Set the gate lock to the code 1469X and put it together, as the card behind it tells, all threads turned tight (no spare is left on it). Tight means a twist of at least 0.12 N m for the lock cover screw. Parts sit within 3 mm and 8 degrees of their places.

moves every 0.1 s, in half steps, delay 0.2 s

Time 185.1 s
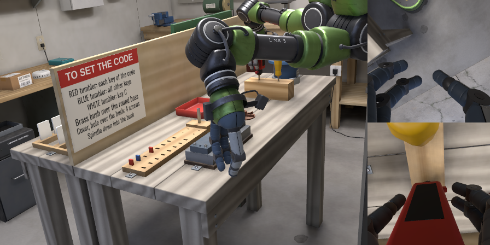C519 R569582648500600500443500418059t500461645i512538646m488537646e605531560 L512579418500600500527500404025t500514645i512462646m488484646e588530463

Rt500505500i500495500m500495500
Rt500505500i500495500m500495500
Rt500505500i500495500m500495500
Rt500505500i500495500m500495500
Rt500505500i500495500m500495500
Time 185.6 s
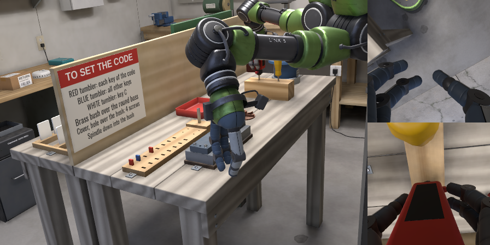C519 R569582648500600500443500418046t500468646i512531646m488530647e605531560 L512579418500600500527500404025t500514645i512462646m488484646e588530463

Rt500505500i500495500m500495500
Rt500500499i500495500m500500501
Rt500509498i500494499m500494499
Rt500526490i500481494m500480494
Rt500541479i500469487m500468486
Rt500543475i500465485m500465484
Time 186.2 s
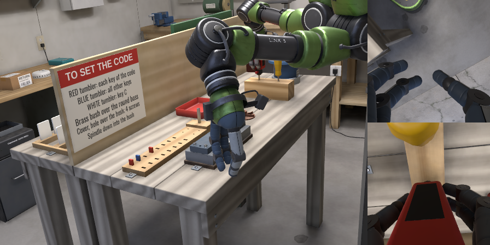C519 R569582648500600500443500418036t500473645i512526646m488526647e605531560 L512579418500600500527500404025t500514645i512462646m488484646e588530463

Rt500543475i500465484m500464483
R501490497t500542476m500464484
R499476498
R500456500
R500436500
R502422499
